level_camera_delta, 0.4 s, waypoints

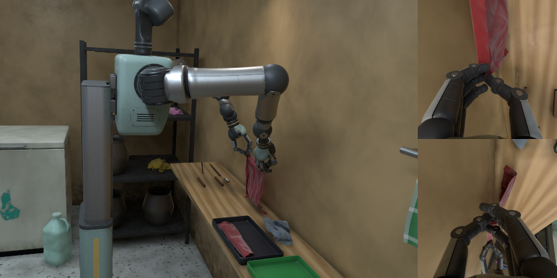R 283 461 1495, 24 82 52, -86 42 -28, 0, tips 0 -2 144, 23 -5 144, 0 12 150, -23 -3 145. L 213 460 1717, 46 89 -8, -89 46 -2, 0, tips 0 4 142, 23 -5 145, 0 -12 147, -23 -4 145. Base. Camera 691, 1 23 97, 100 -6 0

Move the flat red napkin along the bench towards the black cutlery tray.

R392608466491503503500t500509495i500500500m500485494r500500500 L392609466499499505500t500497498i500500500m500506498r500500500 B500500500
